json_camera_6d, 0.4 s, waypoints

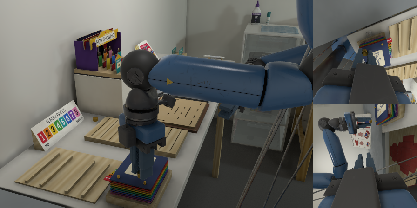R 171 16 759, -53 50 -68, 1 81 59, 13. L -30 140 661, -1 91 42, -63 -33 70, 17. Base. Camera 509, 0 -91 -42
{"right": {"position": [0.171, 0.016, 0.759], "rotation": [-0.845, -0.304, 0.439, 0.014, 0.809, 0.588], "gripper": 0.013}, "left": {"position": [-0.030, 0.140, 0.661], "rotation": [-0.774, 0.260, -0.577, -0.633, -0.328, 0.701], "gripper": 0.017}, "base": [0.000, 0.000, 0.000]}

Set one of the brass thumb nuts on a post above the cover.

{"right": {"position": [0.171, 0.016, 0.759], "rotation": [-0.845, -0.304, 0.439, 0.014, 0.809, 0.588], "gripper": 0.013}, "left": {"position": [-0.024, 0.151, 0.672], "rotation": [-0.774, 0.260, -0.577, -0.633, -0.328, 0.701], "gripper": 0.000}, "base": [0.000, 0.000, 0.000]}
